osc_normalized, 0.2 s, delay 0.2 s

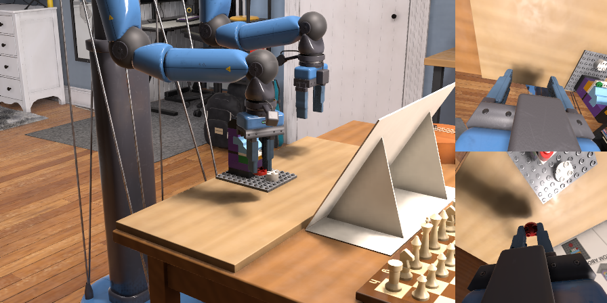R 437 -107 101, 0 -1 -100, 47 88 -1, 25. L 369 220 150, 0 0 -100, 0 -100 0, 73. Base. Camera 1198 -1174 561, -59 74 -31, 78 62 -1

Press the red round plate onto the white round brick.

[-0.086, 0.233, -0.066, -0.001, -0.011, 0.259, 1.00, 0.000, 0.000, 0.000, 0.000, 0.000, 0.000, -0.54, 0.000, 0.000, 0.000]
